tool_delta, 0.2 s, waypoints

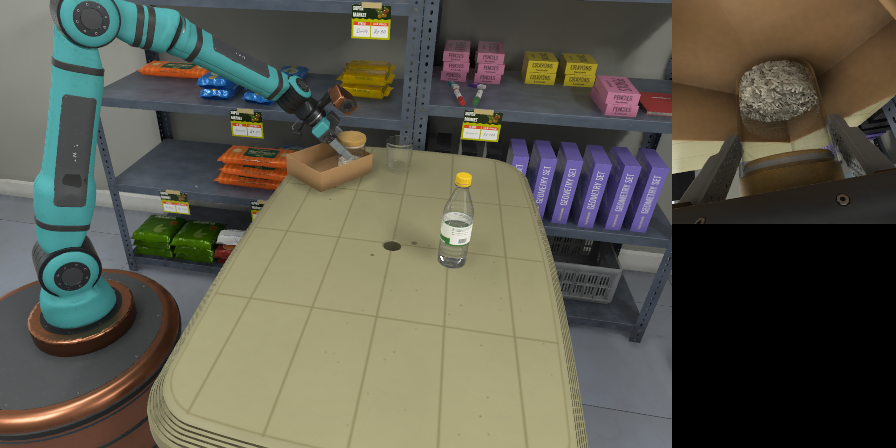R 38 612 1411, 71 71 -5, 7 0 100, 83. Camera 1405, 0 53 85, 100 0 0

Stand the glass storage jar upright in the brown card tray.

R500500500500500500523
